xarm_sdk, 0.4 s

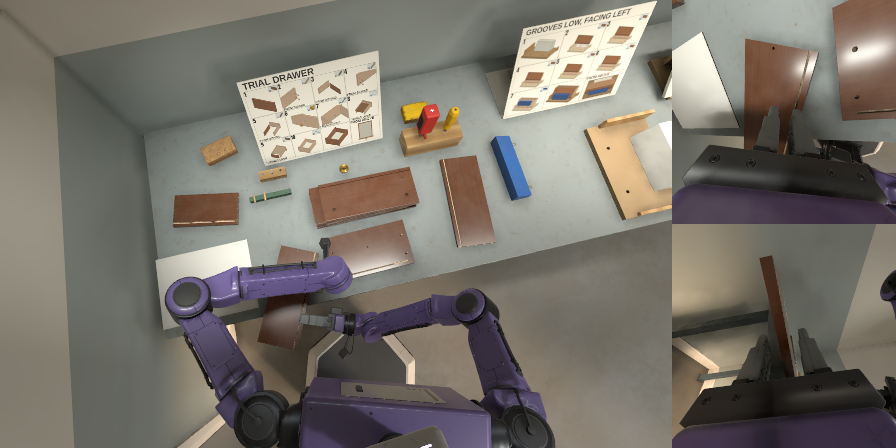R 258 221 826, 5 100 1, 0 0 100, 40. L 382 213 897, 5 39 -92, -13 -91 -39, 18. Base. Camera 274 109 2008, 24 3 -97, 7 -100 -1
right.set_servo_cartesian([258.0, 220.6, 826.3, 89.7, 0.1, 177.2])
right.set_gripper_position(365)
left.set_servo_cartesian([382.4, 212.9, 897.2, -157.1, 0.4, -8.1])
left.set_gripper_position(160)
base.move(0.0, 0.0, 0.0)

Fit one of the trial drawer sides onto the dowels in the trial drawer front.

right.set_servo_cartesian([260.4, 256.9, 825.6, 90.0, 0.2, 177.1])
left.set_servo_cartesian([382.3, 213.1, 897.1, -157.1, 0.4, -8.1])
